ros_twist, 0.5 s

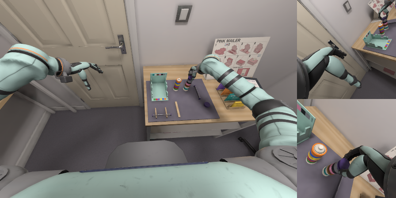R 567 -330 933, -6 -1 -100, 99 -10 -5, 28, tips 12 18 104, 21 58 105, 6 60 105. L 426 220 1098, 3 -19 -98, -93 36 -10, 81, tips 13 10 103, 18 -89 104, 3 -90 105. Base. Camera 94 -4 1433, 53 -3 -85, -6 -100 0

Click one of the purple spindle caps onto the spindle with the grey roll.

right_twist: {linear: {x: -0.001, y: 0.000, z: 0.001}, angular: {x: 0.00, y: 0.00, z: 0.00}}
right_gripper: {position: 0.013}
right_thumb: {thumb_x: -0.007, thumb_y: -0.044, thumb_z: 0.024}
right_index: {index_x: 0.003, index_y: 0.020, index_z: 0.007}
right_middle: {middle_x: 0.000, middle_y: 0.023, middle_z: 0.010}
left_twist: {linear: {x: -0.001, y: 0.000, z: 0.001}, angular: {x: 0.00, y: 0.00, z: 0.00}}
left_gripper: {position: 0.081}
left_thumb: {thumb_x: 0.000, thumb_y: 0.000, thumb_z: 0.000}
left_index: {index_x: 0.000, index_y: 0.000, index_z: 0.000}
left_middle: {middle_x: 0.000, middle_y: 0.000, middle_z: 0.000}
cmd_vel: {linear: {x: 0.000, y: 0.000}, angular: {z: 0.000}}
